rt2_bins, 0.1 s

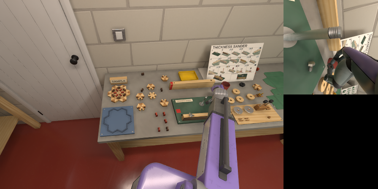R 757 -144 61, 25 -61 -75, 91 42 -3, 0, tips 18 32 104, 18 62 105, 7 33 71, -8 28 65, -17 31 57. Base. Camera 27 195 831, 57 20 -80, 33 -94 0

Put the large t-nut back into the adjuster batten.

0 123 127 130 122 133 116 255 128 128 128 128 128 128 128 128 128 128 128 128 128 128 128 128 128 128
